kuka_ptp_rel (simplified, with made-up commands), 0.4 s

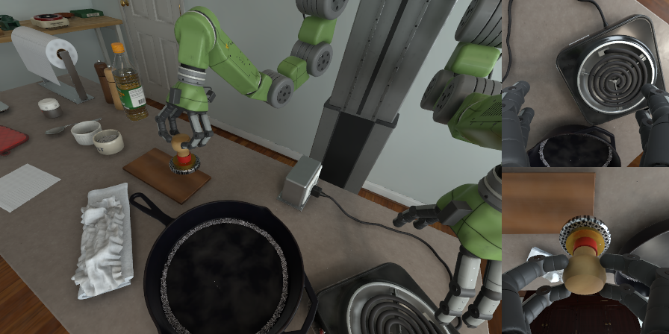R joints 19 -3 56 79 130 145 17, 553 -322 168, 38 1 -93, -2 100 0, 32, tips 19 -25 131, 18 23 131, -18 23 130, -18 -24 131. L joints 2 11 81 25 110 159 -44, 569 214 190, 0 0 -100, 89 46 0, 126, tips 18 74 147, 18 -74 147, -18 -74 147, -18 74 147. Torso joints 787. Base. Camera 871 50 523, -66 -36 -67, -52 85 6

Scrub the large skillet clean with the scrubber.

R: PTP_REL {A1 3.60, A2 -3.17, A3 -6.04, A4 2.25, A5 10.05, A6 -12.39, A7 5.04}
R: GRIP(17.0)
R: SET_middle({middle_x 0.0, middle_y -0.3, middle_z 1.9})
R: SET_ring({ring_x 0.0, ring_y 1.0, ring_z -0.2})
L: PTP_REL {A1 -0.03, A2 -0.15, A3 -1.19, A4 1.39, A5 -0.21, A6 0.21, A7 -0.17}
SET_torso({t1 3.6})
